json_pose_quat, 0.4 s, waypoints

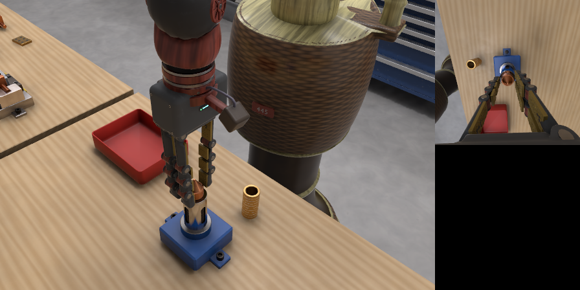R 609 93 144, 0 1 -100, 98 -19 0, 35. Camera 950 357 591, -63 -41 -66, -55 83 1
{"arm": {"position": [0.609, 0.093, 0.144], "rotation": [0.002, -0.770, -0.638, -0.004], "gripper": 0.035}}

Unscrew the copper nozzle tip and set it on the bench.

{"arm": {"position": [0.609, 0.094, 0.144], "rotation": [0.000, -0.930, -0.367, 0.000], "gripper": 0.016}}
